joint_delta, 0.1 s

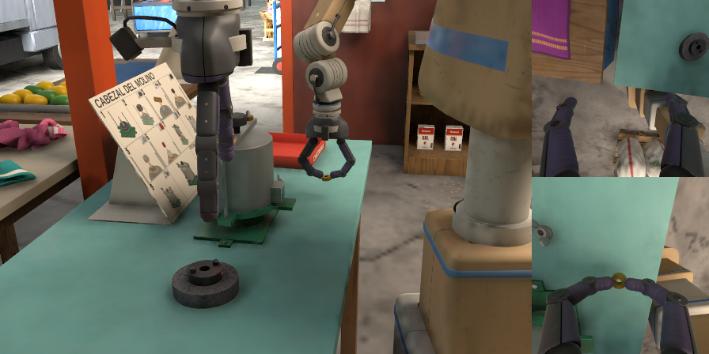R joints 76 60 -122 113 -50 -23 -33, 243 -376 45, -2 0 -100, -98 18 2, 14, tips 0 -18 130, 0 13 130. L joints 122 43 -115 101 -83 21 -126, 392 338 328, 0 0 -100, 0 -100 0, 126, tips 0 75 146, 0 -74 147. Torso joints 600. Base. Camera 323 855 522, 4 -93 -36, -100 -4 -3

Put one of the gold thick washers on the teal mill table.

R433468501429571492456486t500510495i500485492 L500500500501500500501500 B500500500
